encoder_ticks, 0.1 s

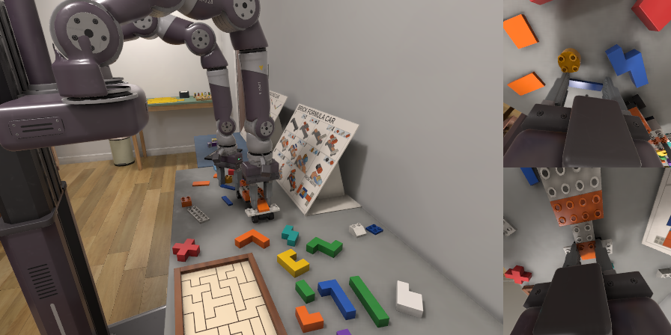R joints -5 58 30 87 0 5 -79, 410 -159 56, 0 0 -100, 99 -11 0, 30. L joints -16 66 31 77 1 5 49, 406 91 12, 0 0 -100, 56 -83 0, 63. Torso joints 849. Base. Camera 92 -806 447, 38 85 -37, 91 -42 -3
1993,2704,2395,3042,2052,2101,1148,30,1868,2800,2400,2930,2057,2110,2608,63,849,0,0,2048

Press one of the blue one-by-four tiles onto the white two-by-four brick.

1992,2705,2396,3041,2051,2101,1150,45,1868,2801,2400,2928,2060,2110,2605,53,849,0,0,2048
